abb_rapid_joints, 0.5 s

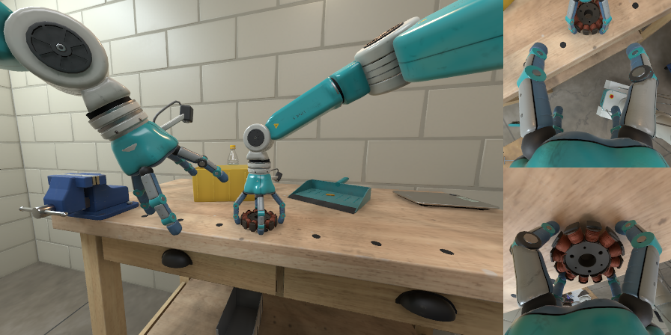R joints 100 57 -114 89 -69 60 71, 512 -285 12, -1 1 -100, -87 48 1, 97, tips 0 -56 123, 57 0 123, 0 54 123, -54 0 123. L joints 102 30 -88 93 -82 42 -35, 461 -96 123, 16 -55 -82, -52 -75 41, 126, tips 0 73 123, 73 0 123, 0 -73 123, -73 0 123. Torso joints 427. Camera 156 -48 202, 85 -51 -12, -52 -86 0
T_ROB_R: MoveAbsJ [99.7,56.6,-113.5,88.8,-69.0,59.8,70.6], vmax, fine, tool0;
T_ROB_R: g_MoveTo 97.4;
T_ROB_R: Set_thumb [0.0,-56.4,122.7];
T_ROB_R: Set_index [56.9,0.0,122.7];
T_ROB_R: Set_middle [0.0,54.4,123.1];
T_ROB_R: Set_ring [-54.0,0.0,123.0];
T_ROB_L: MoveAbsJ [102.3,30.3,-87.6,92.8,-82.2,42.4,-35.1], vmax, fine, tool0;
T_ROB_L: g_MoveTo 126.1;
T_ROB_L: Set_thumb [0.0,72.6,122.8];
T_ROB_L: Set_index [73.0,0.0,123.1];
T_ROB_L: Set_middle [0.0,-73.0,123.0];
T_ROB_L: Set_ring [-72.6,0.0,123.3];
Set_torso [427.2];

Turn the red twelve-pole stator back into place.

T_ROB_R: MoveAbsJ [99.6,56.7,-113.5,88.7,-68.9,59.7,70.5], vmax, fine, tool0;
T_ROB_R: g_MoveTo 76.8;
T_ROB_R: Set_thumb [0.0,-45.6,123.3];
T_ROB_R: Set_index [39.6,0.0,122.5];
T_ROB_R: Set_middle [0.0,40.8,122.8];
T_ROB_R: Set_ring [-39.3,0.0,122.3];
T_ROB_L: MoveAbsJ [102.2,30.3,-87.6,92.8,-82.2,42.4,-35.1], vmax, fine, tool0;
T_ROB_L: Set_thumb [0.0,73.5,122.9];
T_ROB_L: Set_index [73.3,0.0,123.0];
T_ROB_L: Set_middle [0.0,-73.7,123.4];
T_ROB_L: Set_ring [-72.3,0.0,122.9];
